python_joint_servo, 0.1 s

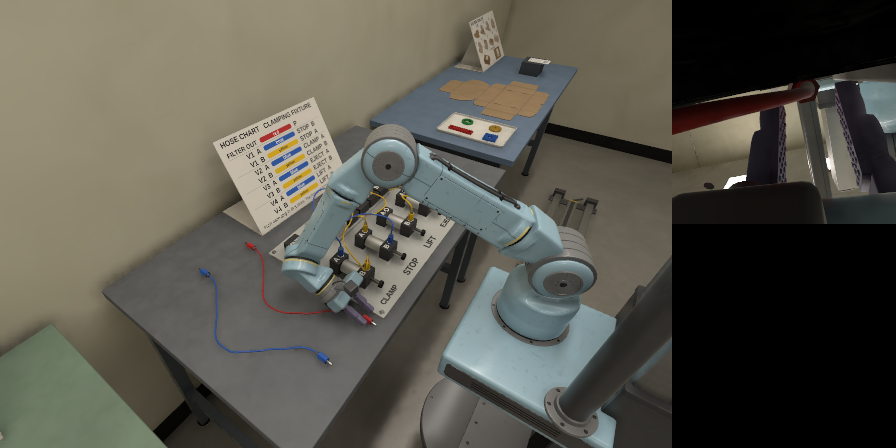R joints -21 56 11 98 -17 94 -11, 372 231 20, -82 -11 -56, 11 -99 2, 29. Torso joints 511. Base. Camera 111 682 747, 46 -61 -64, -81 -59 -1
arm.servo_j([-0.366, 0.975, 0.183, 1.718, -0.301, 1.644, -0.184])
arm.gripper.move(0.029)
torso.move(0.511)
base.move(0.000, 0.000, 0.000)

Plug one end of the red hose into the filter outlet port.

arm.servo_j([-0.370, 0.953, 0.176, 1.746, -0.271, 1.567, -0.166])
